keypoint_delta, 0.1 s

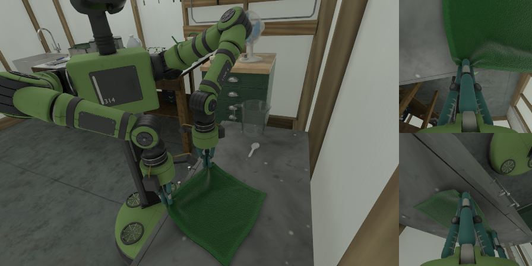R -129 468 387, 5 100 -3, -78 6 62, 7. L -7 469 534, 0 100 0, -14 0 -99, 8. Camera 540, -4 54 84, 100 7 0

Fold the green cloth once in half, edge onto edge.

R508491494503499498510501492 L511490492500500505498500496
